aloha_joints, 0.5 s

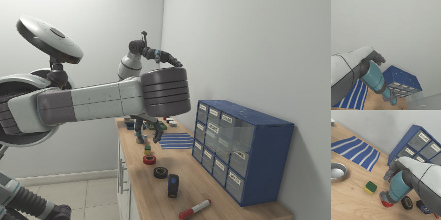R joints 141 36 -103 142 56 -94 112, 554 -31 961, 11 -2 -99, 99 -9 11, 44, tips 22 26 153, 30 90 154, 6 90 154. L joints 100 42 -16 117 76 -85 95, 689 143 1331, 12 -91 -40, -97 -19 12, 119, tips 21 13 152, 30 -130 154, 6 -130 154. Torso joints 343. Camera 318 -936 1335, 32 92 -23, 95 -31 8
[1.739, 0.733, -0.274, 2.043, 1.329, -1.490, 1.655, 1.00, 0.021, 0.013, 0.152, 0.030, -0.130, 0.154, 0.006, -0.130, 0.154, 2.459, 0.629, -1.805, 2.478, 0.982, -1.634, 1.955, 0.37, 0.022, 0.026, 0.153, 0.030, 0.090, 0.154, 0.006, 0.090, 0.154, 0.343]

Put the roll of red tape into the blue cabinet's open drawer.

[1.740, 0.733, -0.274, 2.040, 1.330, -1.490, 1.653, 1.00, 0.021, 0.013, 0.152, 0.030, -0.130, 0.154, 0.006, -0.130, 0.154, 2.477, 0.911, -1.803, 2.467, 1.137, -1.392, 1.549, 0.37, 0.021, 0.026, 0.153, 0.030, 0.090, 0.155, 0.005, 0.090, 0.154, 0.342]
